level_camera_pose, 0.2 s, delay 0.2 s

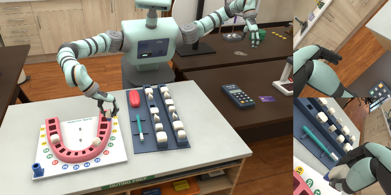R -152 590 713, 1 99 -11, 100 0 6, 18, tips 13 24 104, 18 54 105, 3 54 105. L 512 440 1099, 0 100 0, -26 0 97, 81, tips 13 10 103, 18 -89 104, 3 -90 105. Base. Camera 733, 0 58 81, 100 0 0
R462648428501599489600500506018t500500500i500500500m500500500 L628610525500600500474500597081t500500500i500500500m500500500 B500500500

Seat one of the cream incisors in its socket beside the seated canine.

R451648411494599490586500448003t501515495i499492498m500494498
